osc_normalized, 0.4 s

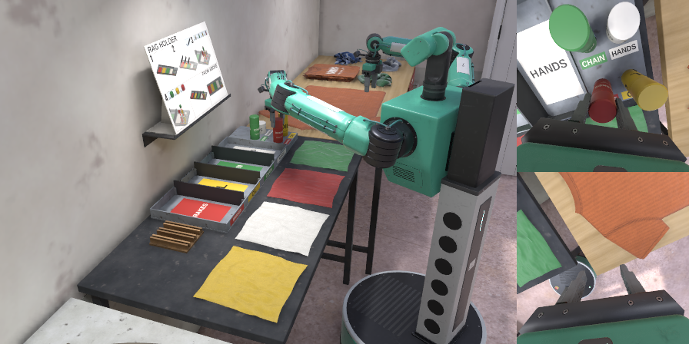R 554 -391 225, 0 0 -100, 16 -99 0, 63. L 752 29 117, 0 0 -100, -6 -100 0, 44. Base. Camera -642 1429 922, 65 -59 -47, -69 -73 -3

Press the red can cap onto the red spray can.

[0.002, 0.000, -0.001, 0.000, 0.000, 0.000, -0.15, -0.002, -0.003, 0.058, 0.000, 0.000, 0.000, 0.25, 0.000, 0.000, 0.000]
